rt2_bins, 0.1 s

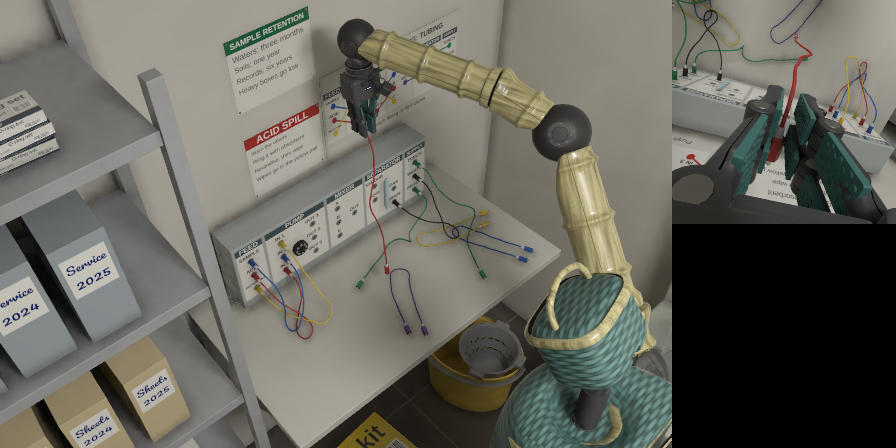R 838 -216 519, -3 0 -100, 7 100 0, 13. Base. Camera -166 687 1539, 56 -44 -71, -67 -74 -7

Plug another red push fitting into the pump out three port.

0 128 128 128 128 128 128 254 128 128 128
